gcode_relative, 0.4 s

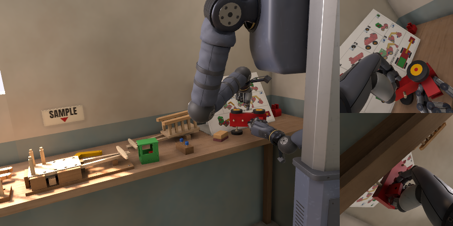R 452 -41 72, 89 -35 28, 38 93 -3, 24, tips 15 26 124, 23 65 125, 5 65 126, -10 43 56, -22 42 51. L 500 -1 132, 16 -7 -99, -91 38 -17, 0, tips 21 -44 80, 17 -48 125, 6 -43 75, -10 -40 66, -22 -39 60. Base. Camera -732 455 443, 97 -6 -24, -8 -99 -7

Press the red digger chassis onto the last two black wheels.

T1 G91 G1 X0.0 Y0.0 Z0.0 A0.0 B0.0 C0.0 S8.4
T2 G91 G1 X0.2 Y-0.2 Z-15.2
